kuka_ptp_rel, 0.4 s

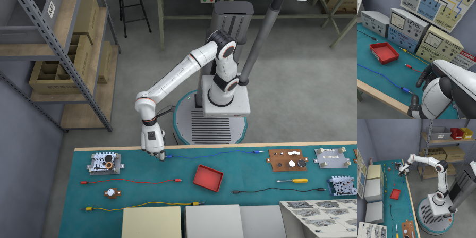R joints 56 13 99 20 72 -92, 473 -351 73, -4 18 -98, 100 4 -3, 13, tips 24 41 155, 25 89 157, 9 61 105, -14 57 93, -30 55 85. Torso joints 304. Base. Camera 840 -290 1164, -44 1 -90, 0 100 1

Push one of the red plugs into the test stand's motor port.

PTP_REL {A1 -7.98, A2 7.70, A3 -8.12, A4 1.83, A5 -3.61, A6 9.19}
GRIP(10.3)
SET_thumb({thumb_x -0.5, thumb_y 0.0, thumb_z 2.0})
SET_index({index_x -0.4, index_y 4.5, index_z 2.1})
SET_middle({middle_x 0.1, middle_y 0.0, middle_z 1.6})
SET_ring({ring_x 0.0, ring_y 0.0, ring_z 1.6})
SET_little({little_x 0.2, little_y 0.0, little_z 0.7})
